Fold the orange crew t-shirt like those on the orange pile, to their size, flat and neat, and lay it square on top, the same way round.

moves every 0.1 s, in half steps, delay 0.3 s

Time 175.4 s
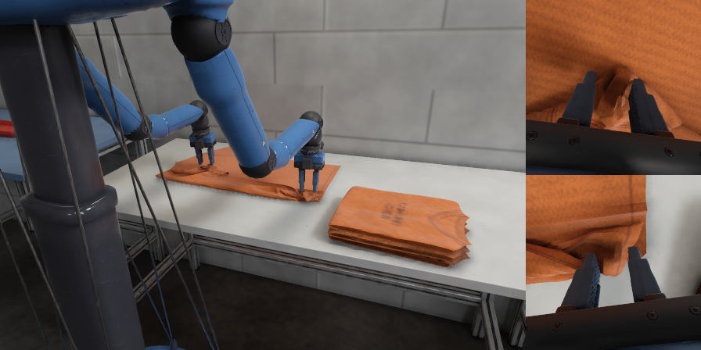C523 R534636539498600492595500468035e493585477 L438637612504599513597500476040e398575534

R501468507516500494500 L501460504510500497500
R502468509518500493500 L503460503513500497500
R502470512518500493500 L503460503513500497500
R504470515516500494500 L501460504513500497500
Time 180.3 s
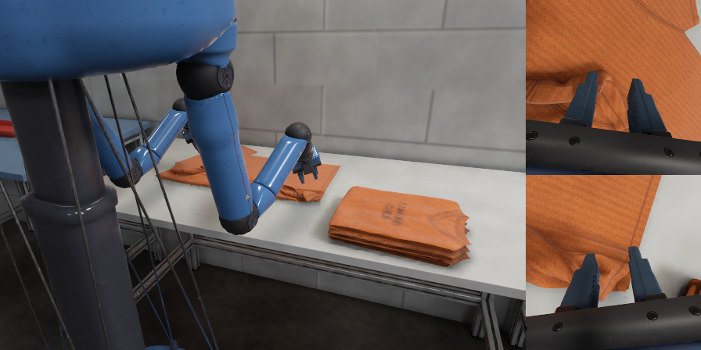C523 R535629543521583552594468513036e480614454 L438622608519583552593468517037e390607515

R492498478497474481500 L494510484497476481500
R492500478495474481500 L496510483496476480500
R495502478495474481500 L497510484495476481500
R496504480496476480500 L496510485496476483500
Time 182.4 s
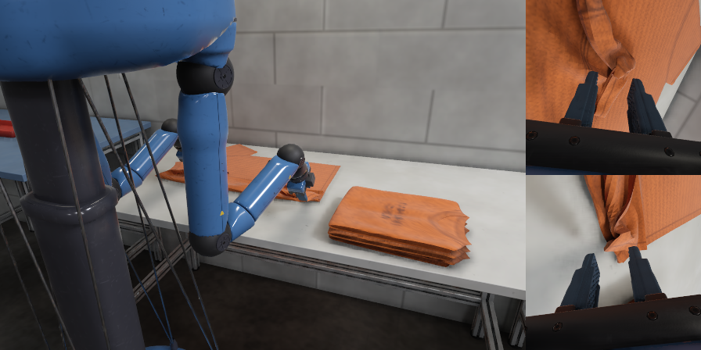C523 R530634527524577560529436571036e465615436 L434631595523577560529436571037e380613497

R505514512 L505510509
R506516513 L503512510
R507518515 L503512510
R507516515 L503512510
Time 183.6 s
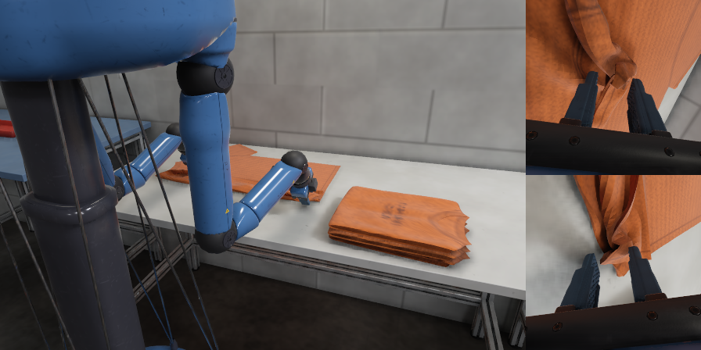C523 R533641533524577560529436571036e468615439 L436636600523577560529436571037e381613500

R502500509500500500497 L502506509499500498497
R503500510 L503506510
R505500509 L503508510
R502500506500500500492 L504506507
R500500503500500500486 L502500506503500500489
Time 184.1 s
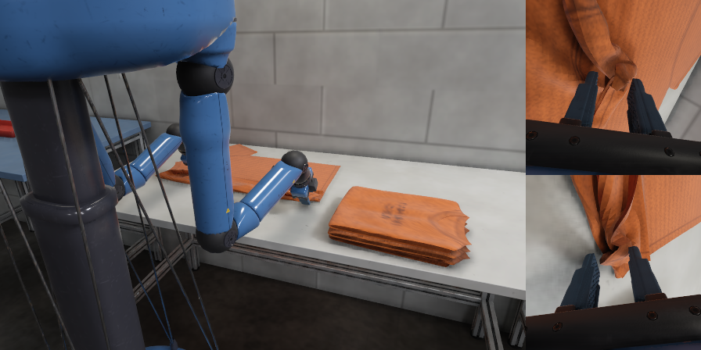C523 R533641534524577560529436571036e469615440 L437637601524577559529436571037e382612501

R500500500
L500500500500500500500
R500500500500500500493 L501500502500500500493
R500500500
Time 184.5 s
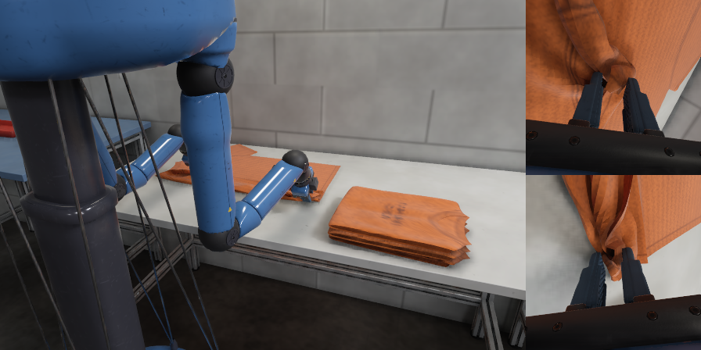C523 R534642535524577559529436571022e470615441 L437638603524576560529436571022e382612502

L500500500
hold
R499498498500500500493 L499500498500500500492
R499498498500500500493 L500498500500500500492
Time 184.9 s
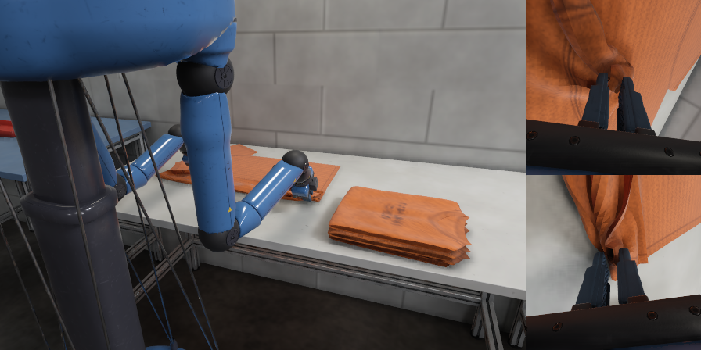C523 R534642535524577559529436571015e470615441 L437638603524576560529436571015e382612502

R500498497500500500495 L500498500500500500495
hold
R500500500
hold
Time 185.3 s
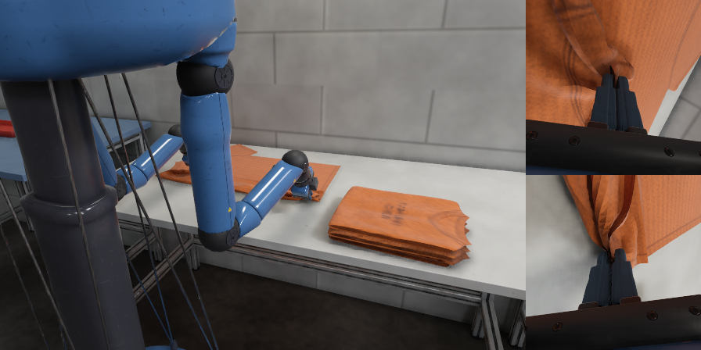C523 R534641535524577559529436571006e469615441 L437638603524576560529436571003e382612502

hold
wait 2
R500496500497500500500 L501496504496500501500
R501490502494500502500 L501490507494500502500
R503488503493500504500 L503486510493500504500
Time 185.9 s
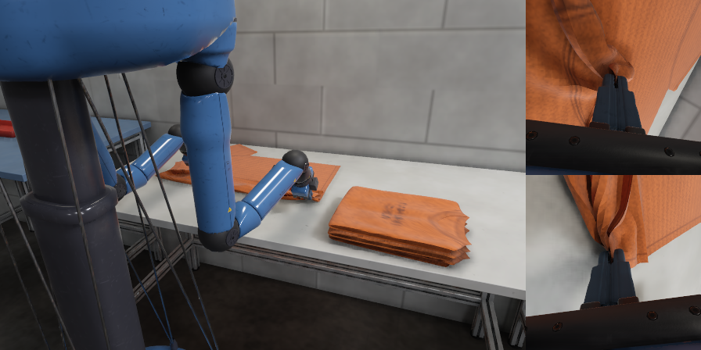C523 R534641535524577559529436571004e469615441 L437638603524577560529436571003e382612502

R504486502490500503500 L503486513490500503500
R504484502490500503500 L503484513488500505500
R503486503491500505500 L502484512490500503500
R503488503491500505500 L502486509493500504500
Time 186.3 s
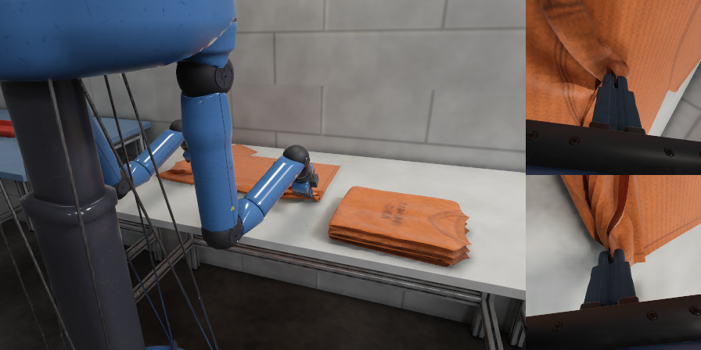C523 R534639535522580555530441575004e472615444 L438635605522581555531441574003e385610507

R503490500491500502500 L501488507493500504500
R503492500496500501500 L501492504
hold
hold
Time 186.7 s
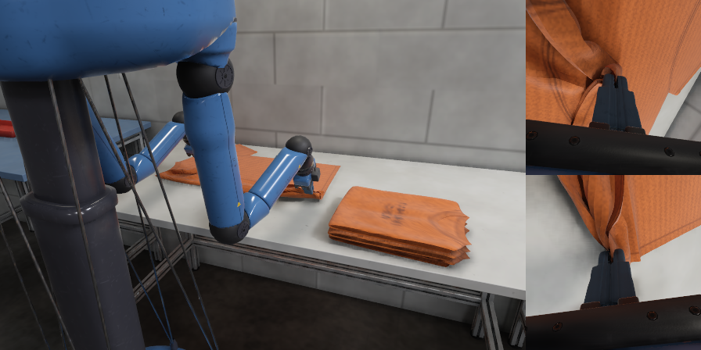C523 R535636536520585549532447578004e476615449 L438632607520585549532447578003e388608513

hold
R497504497496500501500
R496510495490500503500
R498512494487500506500
R498514494487500506500
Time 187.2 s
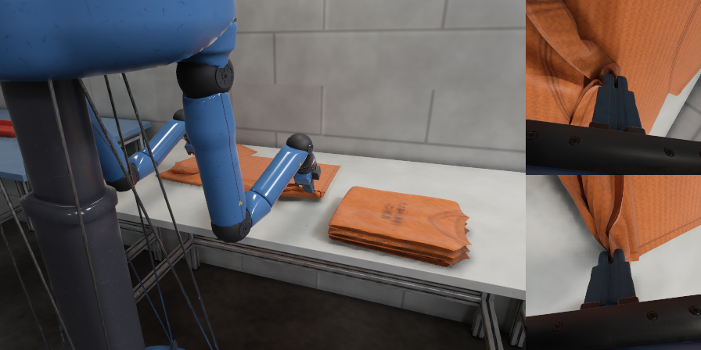C523 R535636536520585549532447579004e476614449 L438632607520585549532447579003e388608513

R496512493487500506500
R496510493488500505514
R499508496490500503500
R500506497
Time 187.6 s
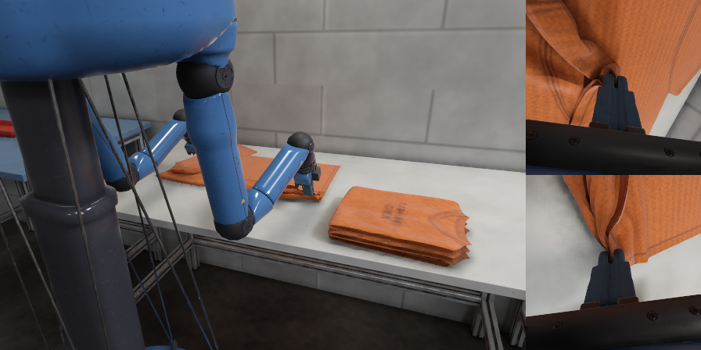C523 R534639535516590541534456583004e479614452 L438632608520585549532447579003e388608513

hold
R499500498498500501500
hold
hold
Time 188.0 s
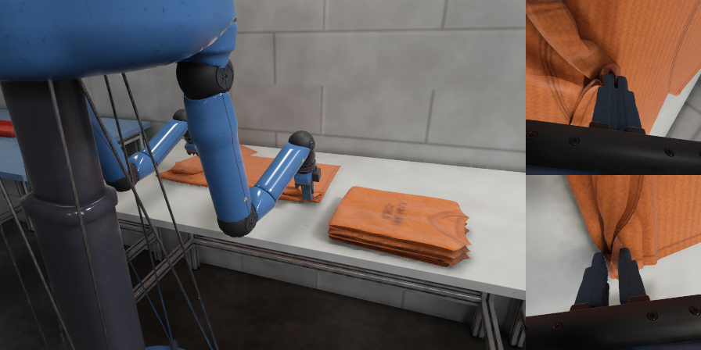C523 R534641534515592535535462586018e480614454 L438632607520585549532447579003e388608513

hold
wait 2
R501498502498500501500
R501498502496500501494
R501498502496500501500
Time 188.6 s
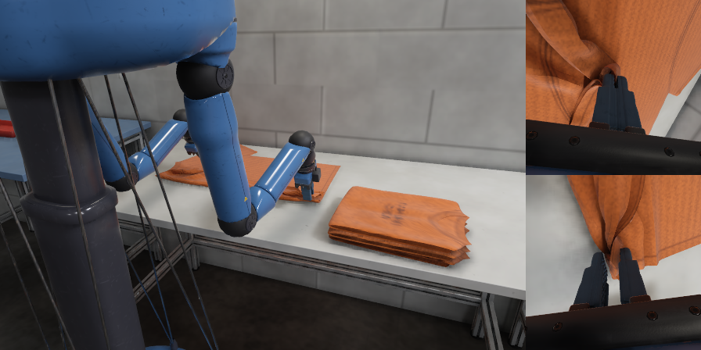C523 R534641534514593535535463586018e480614454 L438632607520585549532447579003e388608513

hold
R500498500498500501500
hold
R500498500500500500494
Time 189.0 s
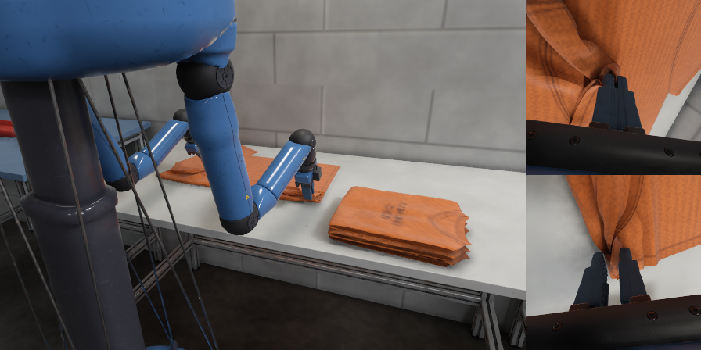C523 R534640534513594532535465587017e481613456 L438632608520585549532447579003e388608513

R500500500500500500494
hold
hold
hold
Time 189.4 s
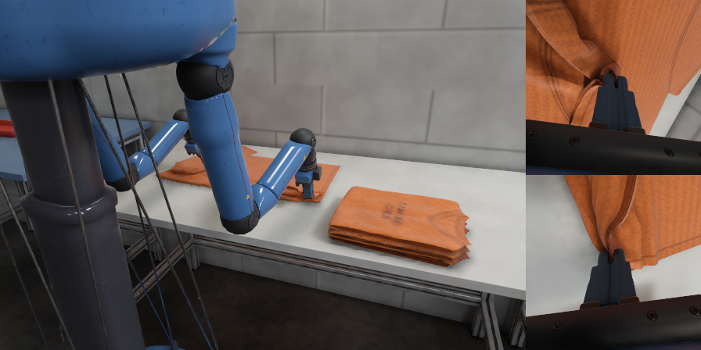C523 R534640534513594532535466587005e481613456 L438632607520585549532447579003e388608513

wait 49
R500496500
R501492502
R504488505497500500500
R508484509494500502500
R509484511493500504500
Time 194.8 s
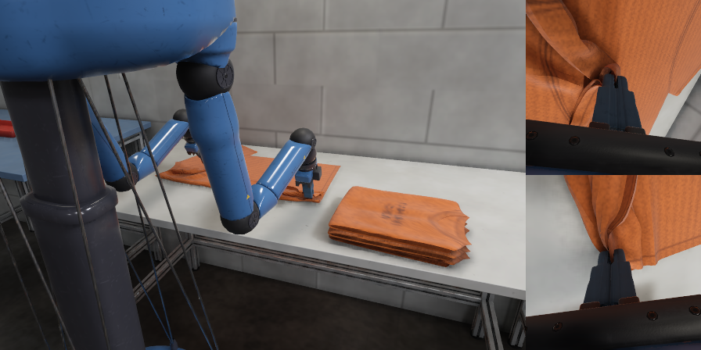C523 R535640534513594532535466587005e481613456 L438632607520585549532447579003e388608513

R509484511493500504500
R509486511493500504500
R506488508494500502500
R504492505496500501500
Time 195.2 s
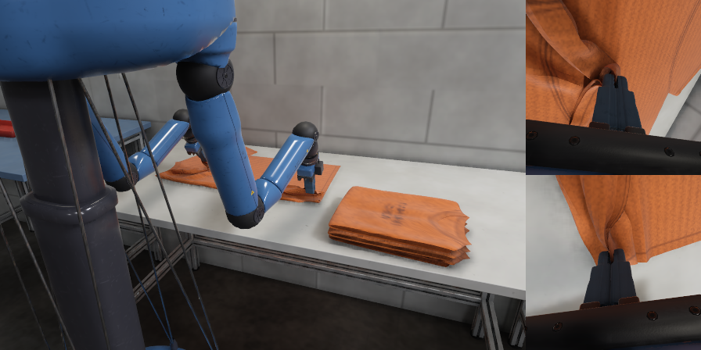C523 R536636536511596527536471589005e485611462 L438632608520585549532447579003e388608513

hold
hold
hold
R503498503498500501500 L501496504498500501500
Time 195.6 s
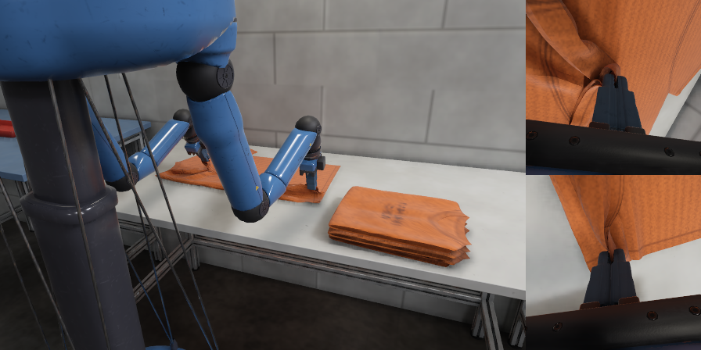C523 R538635538510597524536474589005e488610465 L438632607520585549532447579003e388608513

R505496506496500501500 L502492512496500501500
R507494512494500502500 L503492519494500502500
R510494515493500504500 L505492522493500504500
R511494517490500503500 L505490525490500503500
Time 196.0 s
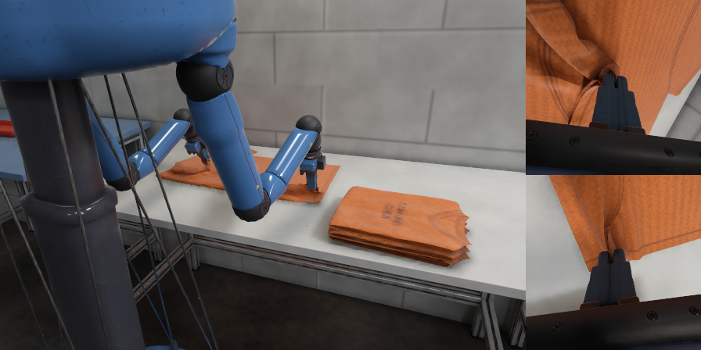C523 R538634538509597522537476590005e489609467 L439631609519586548533448579003e389607515

R511496517490500503500 L505492525490500503500
R512496514491500505500 L505494525491500505500
R510498512491500505500 L505496525491500505500
R509500514490500503500 L505498522490500503500
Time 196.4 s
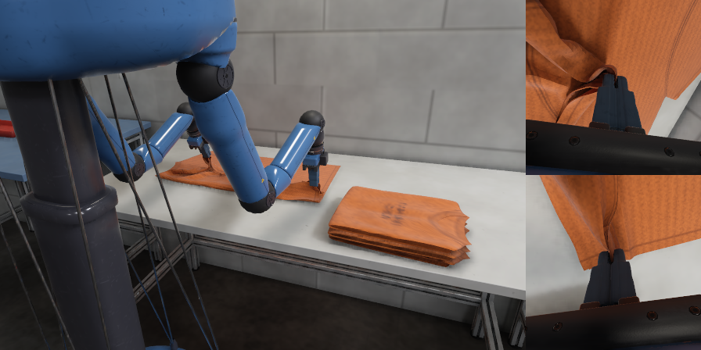C523 R540633542507599516537483591004e493606473 L440630614517589542534455583003e393603523

R506502513490500503500 L504502520491500502500
R507506512490500503500 L505506522493500504500
R509508514490500503500 L505508522493500504500
R507508512491500505500 L505512522493500504500
